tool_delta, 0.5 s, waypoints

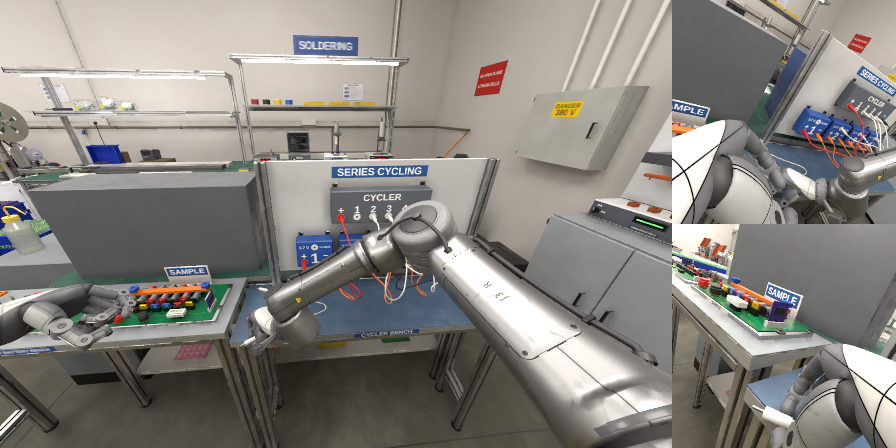R -235 581 429, -40 92 1, -57 -26 78, 5, tips 17 36 122, 18 66 124, 7 47 80, -11 44 71. L -366 319 267, 88 47 -4, 0 -9 -100, 11, tips 17 -31 122, 18 -70 123, 7 -47 80, -11 -43 71. Base. Camera 1341, 0 44 90, 100 0 0

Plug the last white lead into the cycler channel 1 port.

R500499501500500500495t501504500i501495500m500500500r500500500 L500500500500500500499t500500500i500500500m500500500r500500500 B500500500
